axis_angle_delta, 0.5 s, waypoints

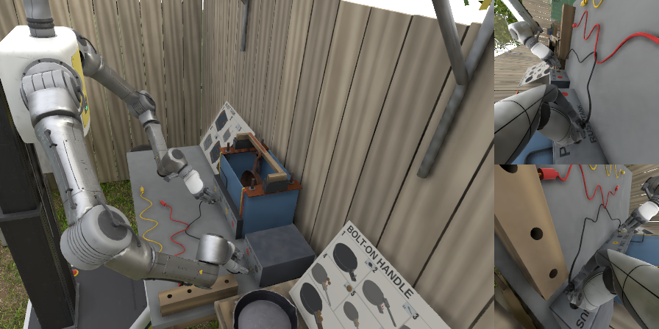R 549 -450 57, 71 -24 -67, -2 94 -35, 0, tips 17 40 134, 19 63 136, 7 49 67, -11 47 60. L 546 -64 56, 71 0 -71, 0 100 0, 1, tips 16 -37 135, 19 -60 137, 7 -48 68, -11 -47 60. Base. Camera 216 -1111 918, 36 77 -52, 93 -37 9

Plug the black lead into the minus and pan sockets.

right position: 0.4 -0.3 0.0; rotation: 0.01 -0.99 -0.14 5.4; gripper: 0.0; thumb: 0.4 2.0 -0.7; index: 0.2 -2.1 -0.8; middle: 0.0 0.0 0.0; ring: 0.0 0.0 0.0
left position: 0.3 -0.1 0.3; rotation: -0.04 -0.41 0.91 4.0; gripper: 0.0; thumb: 0.3 -2.3 -0.8; index: 0.3 2.5 -1.0; middle: 0.0 0.0 0.0; ring: 0.0 0.0 0.0
base: 0.0 0.0 0.0
